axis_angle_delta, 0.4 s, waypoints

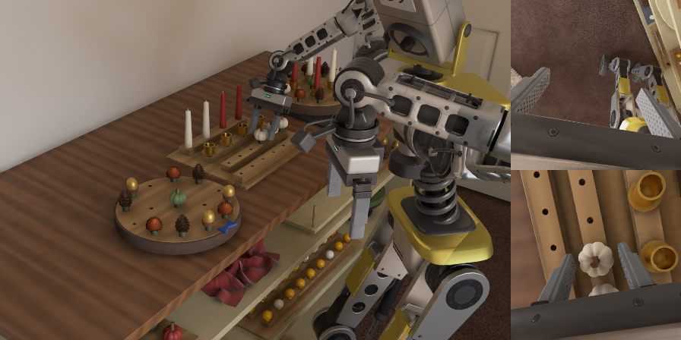R 251 -528 60, 30 30 -91, 71 -71 0, 54. L 296 341 356, 0 0 -100, 0 -100 0, 110. Base. Camera 608 1184 914, -17 -86 -49, -98 18 3

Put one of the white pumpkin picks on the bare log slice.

right position: 0.0 0.0 -0.6; rotation: -0.95 -0.28 -0.16 0.1
left position: 0.0 0.0 0.0
base: 0.0 0.0 0.0
